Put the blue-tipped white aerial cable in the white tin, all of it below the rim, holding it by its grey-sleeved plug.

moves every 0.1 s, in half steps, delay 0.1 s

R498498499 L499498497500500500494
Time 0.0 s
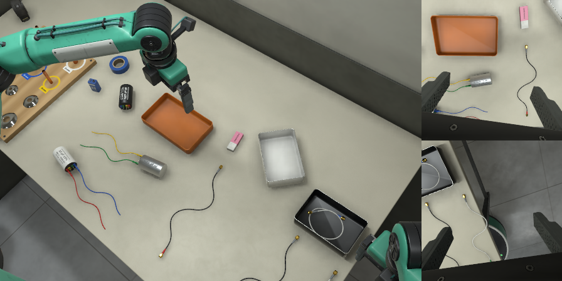C560 R558718291500600500565500424110e548674199 L453707397500600500566500425110e361665391

L511504490500502500500
L527512479500506500488
L547522466500510500500
L563530454500514500489
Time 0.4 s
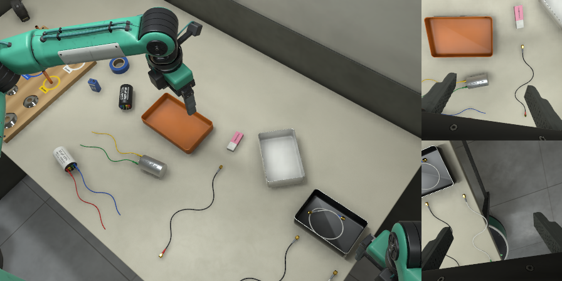C560 R557717291500600500565500424110e548674199 L458709395500600500564500423093e364665391

L573534446500516500500e575502497
R499498497 L577538444501516498489
L577538444501518498500
L577538444500518500488
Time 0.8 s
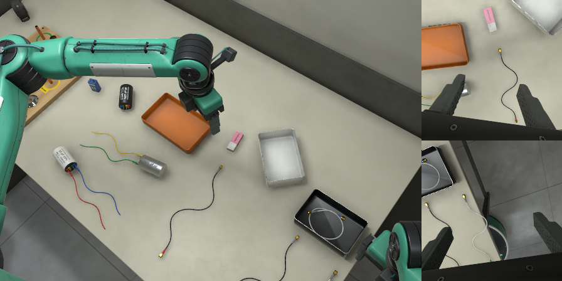C560 R558718291500600500565500424110e548674199 L472716385500600500555500417071e379666391

L578538442500516500500
L578538442501516498489e586514478
L577536444501518498500e587514474
L577536444498518499489e587518469
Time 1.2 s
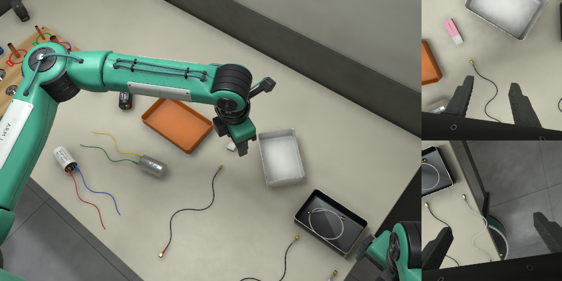C560 R558718291500600500565500424110e548674199 L492726371500600501542501409048e398669387

L577538444498516499500e586520464
L579540445501516498489
L576544446501518498500
L573546446499518497495
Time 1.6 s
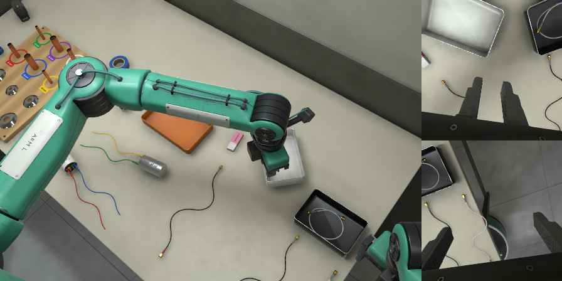C560 R558718291500600500565500424110e548674199 L509735359499600500530500405026e416673379

L571550450501516498500
L567554452501516498495e578534442
L563556454501516498500e569534442
L557556460501514498500e563538440
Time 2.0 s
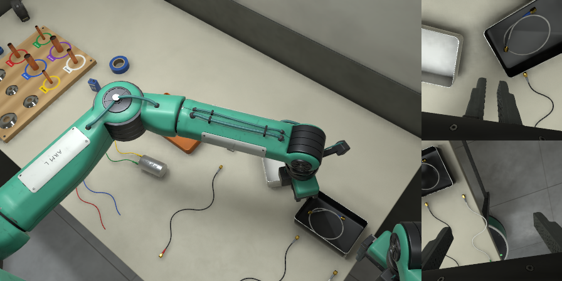C560 R558717291500600500565500424110e548674199 L523745349499600500519500402016e433680368

L545546469499512497500e550534449
L530534478499508497500
R496498500 L515518488501504498500
L505506496
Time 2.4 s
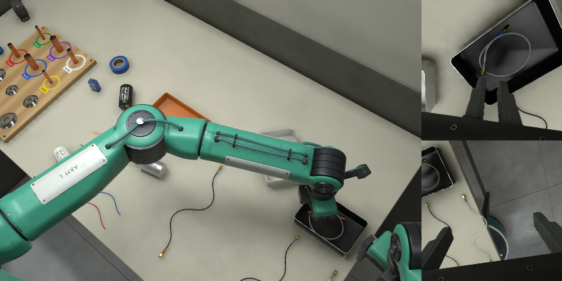C560 R558717291500600500565500424110e548673199 L534756342500600500510500401016e443686358

hold
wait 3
L496498500
L493496500
hold
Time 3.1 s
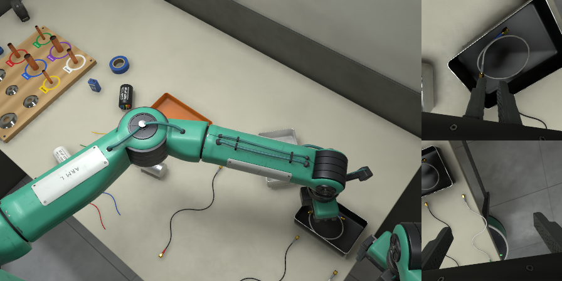C560 R558718290500600500565500424110e548673199 L535757342500600500510500400016e444687357

hold
hold
L498502508504494505500
L499508513508488510500
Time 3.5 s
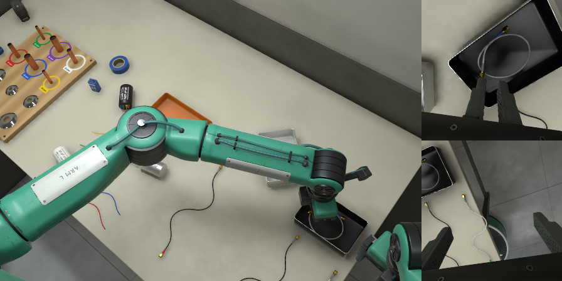C560 R558718291500600500565500424110e548673199 L534757342500600500510500400016e443687357

L499510513508486510500
L498512515506488509500
L495522511504494505500
L494534506502498501500
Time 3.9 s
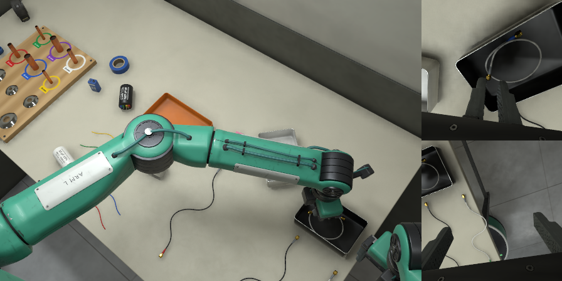C560 R558718290500600500565500424110e548673199 L535759345493600505519506402016e447688352

L493536503
L494532501
L496522500
L496514500
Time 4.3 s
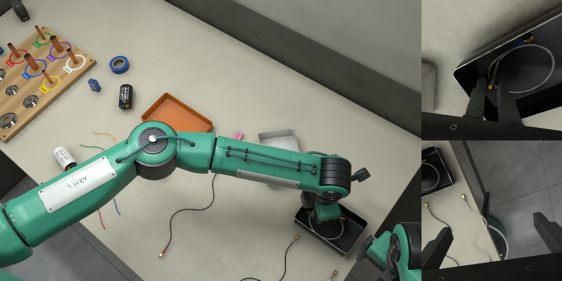C560 R558718291500600500565500424110e548673199 L534767346492599506519507402016e448693351

hold
hold
L497498501500500500484
hold
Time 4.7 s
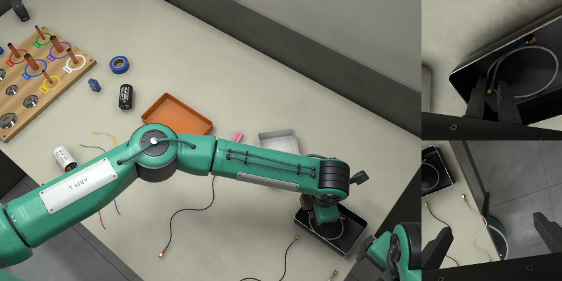C560 R558718291500600500565500424110e548673199 L534769346492600506519507402016e448694351

L496498500
hold
hold
hold
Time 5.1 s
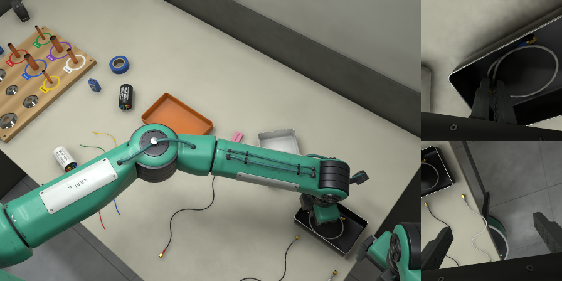C560 R558718291500600500565500424110e548673199 L534769346492599506519507402007e448694351

L498482499
L499466497
L502452497e509472494
L504444498500496500500
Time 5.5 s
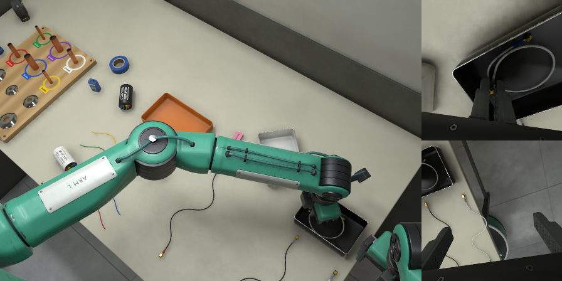C560 R558718291500600500565500424110e548673199 L534765346492599506519507402007e447692351

L508434498500490500500
L512426500500484500500
L513416501500480500500
L514410499500478500500
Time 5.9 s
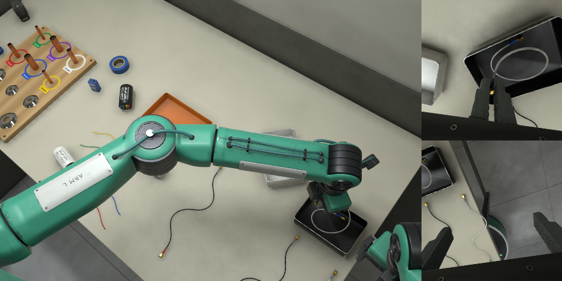C560 R558718291500600500565500424110e548673199 L537750345491599505528507404007e449685350

L515410498500472500500
L514412499500466500500e525460459
L514410499500464500500e524458454
L511410497502464501500e523462451
